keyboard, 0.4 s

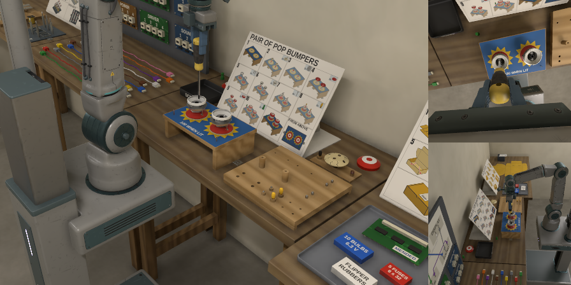R -40 541 1399, -3 100 0, 56 1 -83, 31. Base. Camera 821, 1 53 85, 100 -1 0

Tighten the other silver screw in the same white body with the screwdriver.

> a5 r1 s4 q46 x9
